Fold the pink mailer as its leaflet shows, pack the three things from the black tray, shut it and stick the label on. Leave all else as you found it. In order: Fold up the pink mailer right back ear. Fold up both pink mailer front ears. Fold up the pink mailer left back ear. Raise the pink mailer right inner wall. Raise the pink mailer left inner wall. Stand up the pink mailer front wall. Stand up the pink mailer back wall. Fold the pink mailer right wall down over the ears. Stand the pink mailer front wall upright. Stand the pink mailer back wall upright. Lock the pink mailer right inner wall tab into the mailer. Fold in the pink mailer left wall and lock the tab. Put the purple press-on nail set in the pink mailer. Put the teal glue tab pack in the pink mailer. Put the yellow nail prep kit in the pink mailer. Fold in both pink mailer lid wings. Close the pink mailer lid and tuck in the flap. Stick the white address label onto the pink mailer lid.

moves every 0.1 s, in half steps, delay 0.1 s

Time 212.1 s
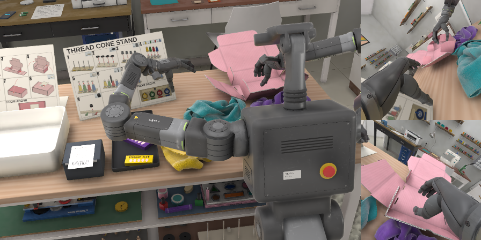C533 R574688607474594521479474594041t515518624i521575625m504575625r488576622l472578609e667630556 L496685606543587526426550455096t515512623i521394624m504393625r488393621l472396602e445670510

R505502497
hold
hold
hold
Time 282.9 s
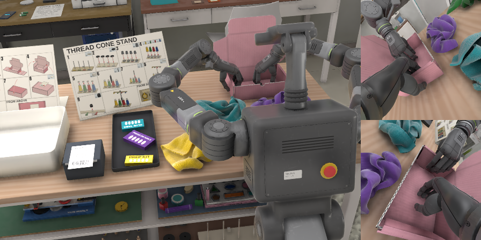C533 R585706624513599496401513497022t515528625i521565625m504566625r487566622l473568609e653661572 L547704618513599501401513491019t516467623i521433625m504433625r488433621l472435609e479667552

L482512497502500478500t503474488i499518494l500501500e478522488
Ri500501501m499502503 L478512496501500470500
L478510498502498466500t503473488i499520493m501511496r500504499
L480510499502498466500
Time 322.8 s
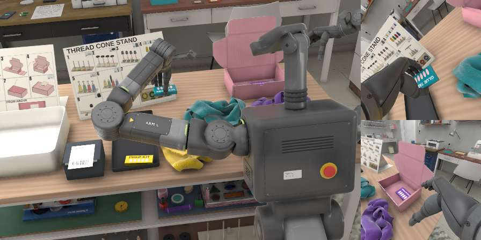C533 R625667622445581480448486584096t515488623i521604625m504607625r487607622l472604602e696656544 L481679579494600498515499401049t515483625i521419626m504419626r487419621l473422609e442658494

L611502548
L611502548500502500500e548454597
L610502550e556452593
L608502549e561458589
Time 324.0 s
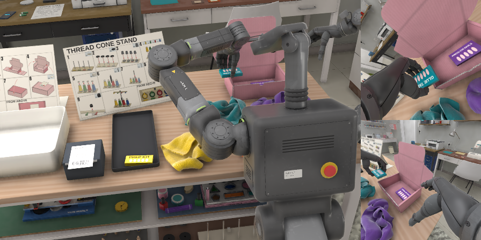C533 R625667622445581480448486584096t515488623i521604625m504607625r487607622l472604602e696655543 L547679609494600499513499401049t515483625i521419626m504419626r487419621l473422609e481638545

L610502550
L608500549e618500539
L603510545e615504532
L595526542e612518527
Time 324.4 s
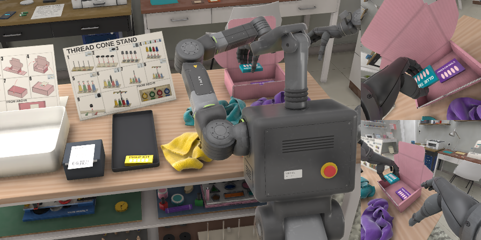C533 R625667622445581480448486584096t515488623i521604625m504607625r487607622l472604602e696656544 L569680620494600498512499401049t515483625i521419626m504419626r487419621l473422609e503638554

L574552534500502500500e585534522
L542576523e549540518
L513588512e517540515
L500584503
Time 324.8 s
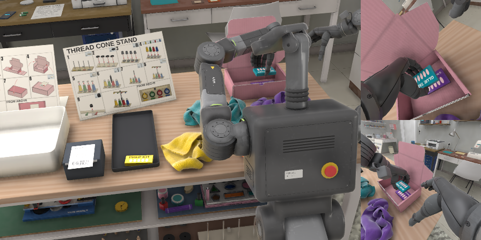C533 R625667622445581480448486584096t515488623i521604625m504607625r487607622l472604602e696655544 L582691626494600498512498401049t515483625i521419626m504419626r487419621l473422609e520643559

L497568498
L497550498
L497532498
hold
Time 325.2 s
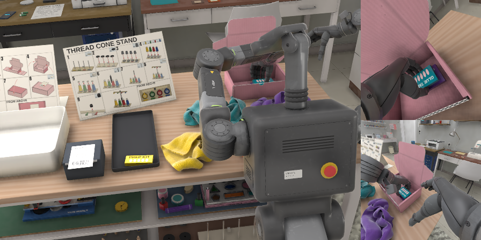C533 R625667622445581480448486584096t515488623i521604625m504607625r487607622l472604602e696655544 L582703627494600498512499401049t515483625i521420626m504419625r487419621l473422609e519650561

L498510496500500500500t500494500i500503500m500501500
Lt501500500i500499500m500499500r500499500
Lt500501500l500499500
Lt500502500i500498500m500498500r500498500l500498500
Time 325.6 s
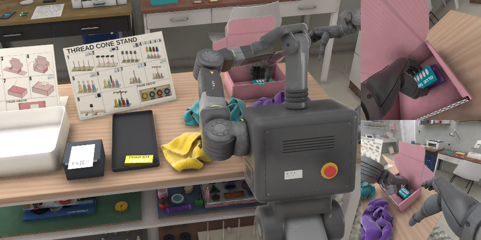C533 R625667622445581480448486584096t515488623i521604625m504607625r487607622l472604602e696656544 L582703627494600499512499401050t515484625i521419626m504418625r487419621l473422609e519651561

Lm500498500r500498500l500497500
Li500499500l500498500
Lt501505500i500497500m500497500r500497500l500497500
Lm500499500r500499500
Lt501506500i500498500r500499500l500498500
Lt501506500i500501500
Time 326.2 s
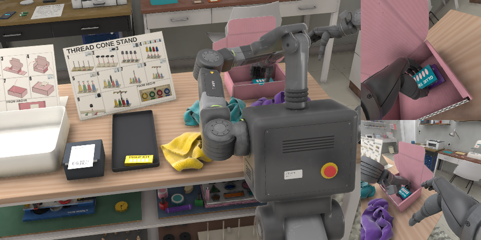C533 R625667622445581480448486584096t515488623i521604625m504607625r487607622l472604602e696656544 L582704627494600498512499401055t515485624i521415626m504415625r487416621l473418609e519651561

Lt501506500
hold
Li500501500
L498500499t499500500l500497500
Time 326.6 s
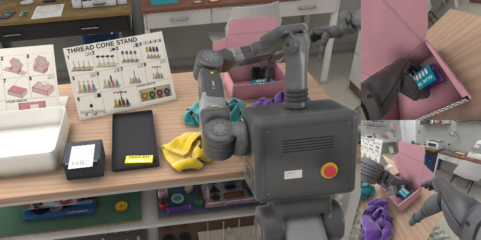C533 R625667622445581480448486584096t515488623i521604625m504607625r487607622l472604602e696656544 L582704627494600498512499401060t516491624i521416626m504415625r487416621l473417609e519651561

Lm500501500
L498496499t499499500
L498470496
L498438496
L495406494501500498500e503452485
L485396487e494446481
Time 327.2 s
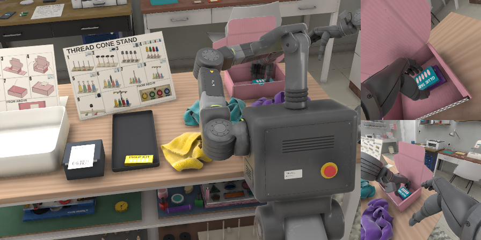C533 R625667622445581480448486584096t515488623i521604625m504607625r487607622l472604602e696655544 L582699627494600498512499401059t515491624i521416626m504416625r487416621l473414609e519649561

L461406472501502498500e462446477
L435430453500502497500
L413460436501502496500
L404484428499502494500t500497500i500502500m500503500r501503500l500503500
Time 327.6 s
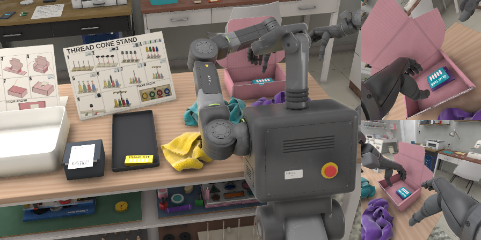C533 R625667622445581480448486584096t515488623i521604625m504607625r487607622l472604602e696655544 L576680622495600499511500401059t515491624i521416626m504416625r487416621l473414609e511639556

L401498425t500496500m500501500
L403502427500502497500t500491500i499504500m500502500e391500453
L401504425500504497500t500499500i499500500r500501500e391502443
L401504425499504494500i500501500e394508435
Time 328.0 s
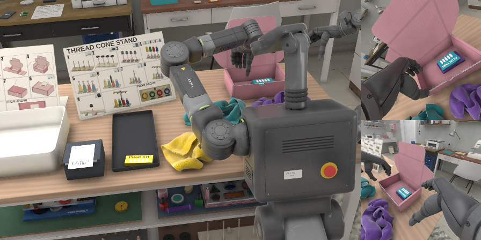C533 R625667622445581480448486584096t515488623i521604625m504607625r487607622l472604602e696655544 L559678610498600499510500400055t515488624i521418626m504418625r488418621l473417609e488638549

L399504424t500503500
L401504425498502496500t500499500i500502500m500502500r500502500l500501500
L403502427500502497500t500495500
L401502425500504497500t500499500
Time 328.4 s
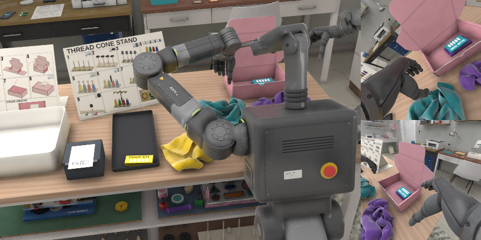C533 R625667622445581480448486584096t515488623i521604625m504607625r487607622l472604602e696656544 L538678593501600500507500400053t515487624i521419626m504419626r488419621l473417609e467641535

L401502425498504496500e420534400
L401504425498502496500e427538393
L403502427499502494500e436544387
L403502427r500502500l500502500
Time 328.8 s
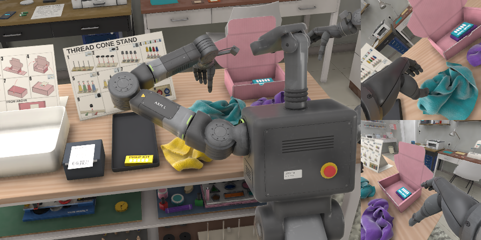C533 R625667622445581480448486584096t515488623i521604625m504607625r487607622l472604602e696655544 L521678581503600500505500400050t515485624i521420626m504420626r488420621l473418609e450648515

L403502427500502497500t500495500i500503500m500502500
L403502427500504497500t500498500i500502500
L403502427501504496500t500496500i500502500
L405502426501502496500t500501500
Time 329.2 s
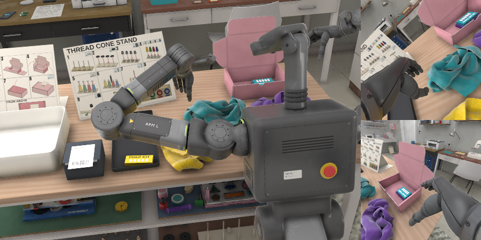C533 R625667622445581480448486584096t515488623i521604625m504607625r487607622l472604602e696656544 L499679565507600500503500400046t515483624i521422626m504422626r488422621l473420609e441660491

L408502423500502497500
L411502418498502496500
L416502412498504496500e519566413
L422502406
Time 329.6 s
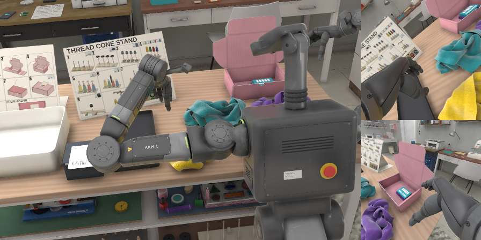C533 R625667622445581480448486584096t515488623i521604625m504607625r487607622l472604602e696656544 L481679550510600500502500400046t515484624i521423626m504422626r488422621l473420609e441673468

L429504401500504497500
L434504400501502496500
L435504396501502496500e539540427
L435506399500502497500e542518422
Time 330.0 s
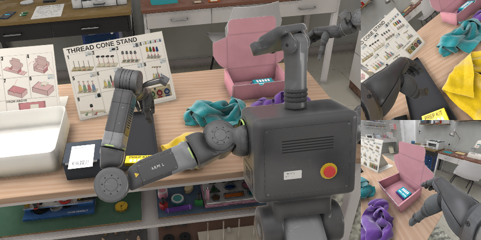C533 R625667622445581480448486584096t515488623i521604625m504607625r487607622l472604602e696656544 L466679531513599501500501400046t515484624i521423626m504422626r488422621l473420609e447687452

L439522404498504496500e552504409
L448540415e558498411
L467558444e552504429
L486564475e538514458
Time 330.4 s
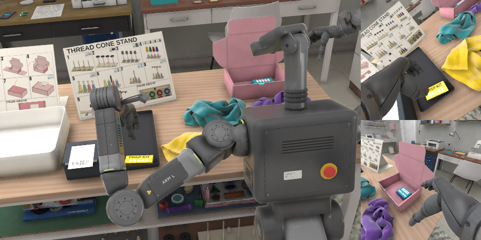C533 R625667622445581480448486584096t515488623i521604625m504607625r487607622l472604602e695656544 L454683512516599500498501400046t515484624i521423626m504422626r488422621l473420609e458690434

L498548496
L502522501500500500500
hold
hold
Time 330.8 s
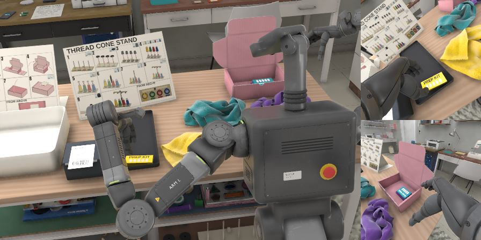C533 R625667622445581480448486584096t515488623i521604625m504607625r487607622l472604602e695656544 L453691509516599500497500400046t515484624i521423626m504422626r488422621l473420609e463693429

hold
L506516505492500501500t500502500i500498500m500498500r500498500l499498500
L511532508483500500500t500503500i500497500r500497500
L516546512477502501500t500504500i500496500m500496500r500496500l500496500
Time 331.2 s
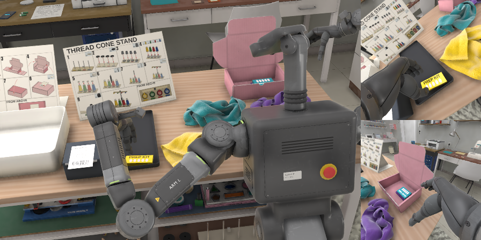C533 R625667622445581480448486584096t515488623i521604625m504607625r487607622l472604602e695656544 L453692509516599499498499400047t515484624i521423626m504422626r488422621l473419609e463692429

L516548512480502500500
L511542508487500501500
L503534502494500501500
L501528498e503508500
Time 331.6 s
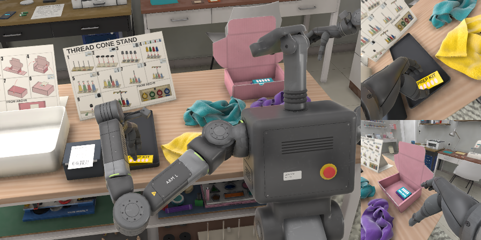C533 R625667622445581480448486584096t515488623i521604625m504607625r487607622l472604602e695656544 L456701511515598485497486401054t515488624i521419626m504418626r488418621l473415609e462689429

L501524498500500500500t500496500i500503500m500503500r500503500l500503500
L502516501i500502500m500501500r500504500l500505500
L500510503497500500500t501491499i500504499m500502499
L501506506494500501500i500503499m500502500r500505500l500505500
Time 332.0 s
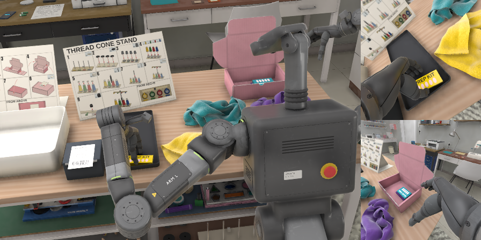C533 R625667622445581480448486584096t515488623i521604625m504607625r487607622l472604602e695655544 L456705511515598485497485401050t515485624i521421626m504420625r488420622l473418609e463690428

L500504507493500500500
L501504506t500495500i500503500m500501501r500504500l500504500
L499502504496500499500t500496500m500501501r499500500l499500500
L500496500t500495500i500504500m500501501r500499500
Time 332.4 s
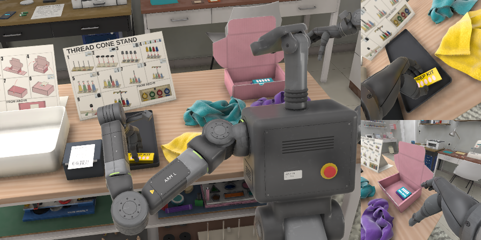C533 R625667622445581480448486584096t515488623i521604625m504607625r487607622l472604602e695656544 L456705513515597482497482402039t516478623i521424625m504424624r488425621l473423609e461688430

L500486497500500500500t499507501i500498500m500498501r500496500l500497500
L502480494m500497501r500497500
L502478494503500500500m500498501r500498500l500498500
Lt500503500m500499500
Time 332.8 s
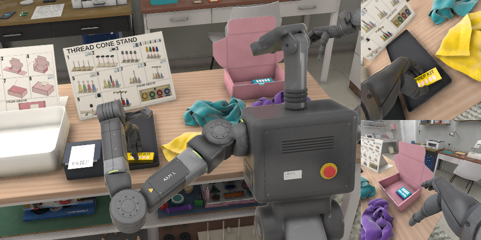C533 R625667622445581480448486584096t515488623i521604625m504607625r487607622l472604602e695656544 L456703513515597481497481402042t515481624i521424625m504424625r488423621l473421609e460687431

L500496497
hold
hold
hold
L505502496513500499500t500503500i500497501m500497500r500497500l500497500
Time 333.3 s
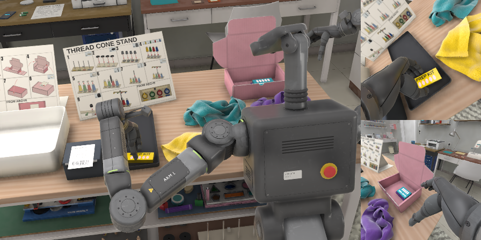C533 R625667622445581480448486584096t515488623i521604625m504607625r487607622l472604602e695656544 L456701512515597482497482402046t515484624i521423625m504423625r488422621l472420609e460687431

L510504497523502499500e526538482
L511512495527502500500
L510522497523502499500
L507526498516500499500
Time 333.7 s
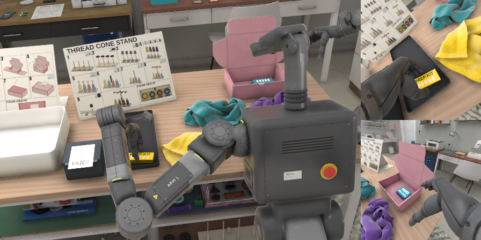C533 R625667622445581480448486584096t515488623i521604625m504607625r487607622l472604602e695656544 L457702513515599493496494400051t515486624i521420626m504420625r488420621l472418609e464693428

L502528497
hold
L500508500
L501504498
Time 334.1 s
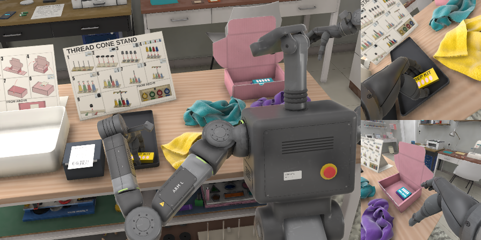C533 R625667622445581480448486584096t515488623i521604625m504607625r487607622l472604602e695656544 L458706513516599500496501400051t515487624i521420626m504420625r488419621l472418609e469697425

Lt500498500i500501499r500503500l500503500
Lt501493499i500504499m500501500
Lt501489499i500506499m500502500
Lt501488499i500506500m500503500
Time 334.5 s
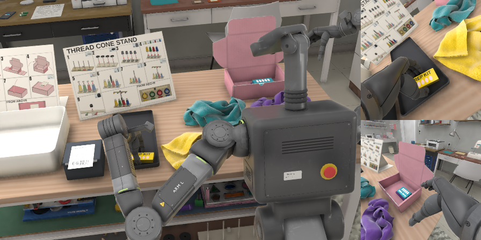C533 R625667622445581480448486584096t515488623i521604625m504607625r487607622l472604602e695656544 L458706513516599500496501400046t515483624i521423625m504420625r488422621l473420609e469697425

Lt500493499m500504500r500502500l500502500
Lt500493499i500504500m500505500r500506500l500506500
Li500505499
Lt501493499i500507499m500503500r500506500l500506500
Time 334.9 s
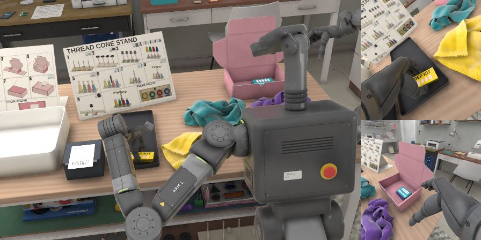C533 R625667622445581480448486584096t515488623i521604625m504607625r487607622l472604602e695656544 L458706513516599500496501400036t515476623i521426625m504424625r488425622l473424609e469697425

Lt501492499i500507499r500501500
Lm500502500r500501500
Lt500490498i500507499l500502500
Lm500502500
L500492500
L500472500
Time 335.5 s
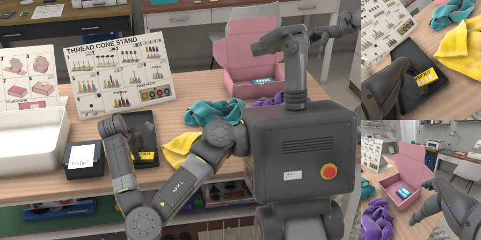C533 R625667622445581480448486584096t515488623i521604625m504607625r487607622l472604602e695656544 L458706513516599500496501400035t516476624i521427625m504425625r487426622l473429609e469697425

L500452500t500492499i500506499e474484518
L500444497t500494499m500501500e471482523
L500454497
L501478498i500505499
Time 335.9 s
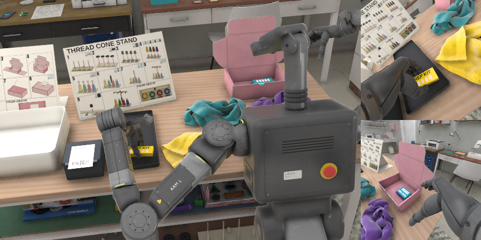C533 R625667622445581480448486584096t515488623i521604625m504607625r487607622l472604602e695655544 L458698513516599500496501400035t516477624i521427625m504426625r487426622l473430609e465695427

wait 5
L500502497
hold
hold
hold
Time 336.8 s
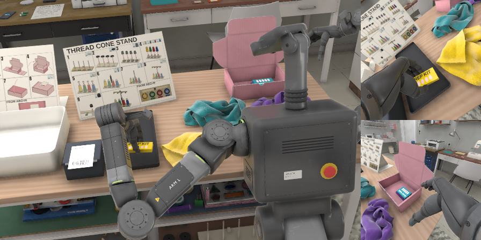C533 R625667622445581480448486584096t515488623i521604625m504607625r487607622l472604602e695655544 L458695513516599500496500400036t516477624i521427625m504426625r487426622l473430609e464693428

L501472498500502500500
L502442504500504500500
L514422525499510502500
L531426552499518502500e432450577
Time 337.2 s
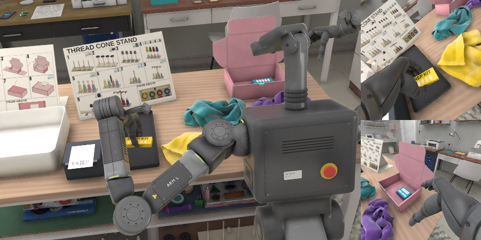C533 R625667622445581480448486584096t515488623i521604625m504607625r487607622l472604602e695655544 L458688513516599500494500400036t516477624i521427625m504426625r487426622l473430609e461691430

L547450581499524502500e430450593
L557478598500526500500e440452592
L561496604498526499500t500491498i500506499e449452594
L563500603500526500500t500490498
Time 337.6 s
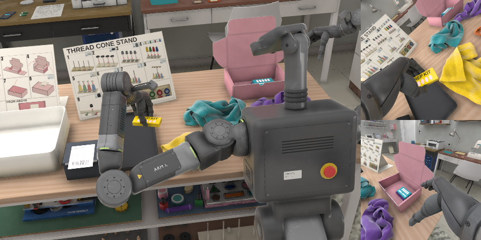C533 R625667622445581480448486584096t515488623i521604625m504607625r487607622l472604602e695655544 L467679530515599496478499402036t516477624i521427625m504426625r487426622l473430609e449681446

L566500603499526502500i500507499m500502500
L573502600499526502500t500489498
L581502593500528500500
L584502588502526501500
